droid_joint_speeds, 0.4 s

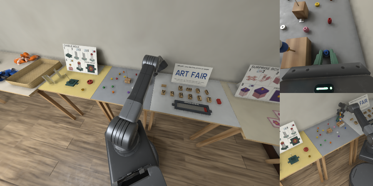R joints 42 82 25 39 84 70, 648 -404 18, 32 56 -77, 87 -50 0, 22. Torso joints 497. Base. Camera -96 -30 733, 59 -22 -77, -35 -94 0

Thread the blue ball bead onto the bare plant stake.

[-0.08, -0.23, 0.15, 0.05, -0.09, 0.22, 1.00, 0.000, 0.000, 0.000, 0.000]
